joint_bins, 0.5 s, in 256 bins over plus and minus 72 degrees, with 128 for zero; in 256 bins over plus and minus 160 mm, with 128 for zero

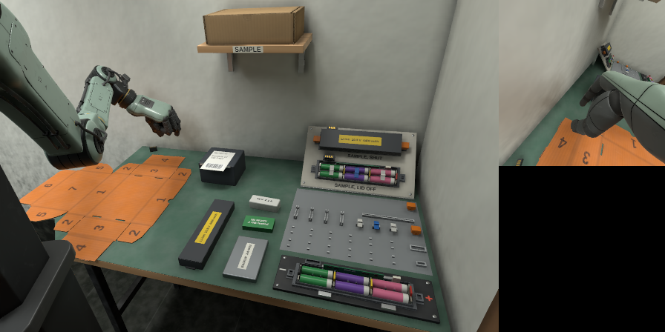R joints -6 28 76 -44 -99 107, 694 -97 122, 29 -12 -95, -25 -97 5, 22, tips 20 27 149, 20 85 150, 8 53 89, -13 49 80. Torso joints 711. Base. Camera -344 -315 578, 86 -4 -51, -9 -99 -6

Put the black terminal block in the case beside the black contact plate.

119 150 91 130 146 122 49 128 128 128 128 128 128 128 128 128 128 128 128 128 128 128 128
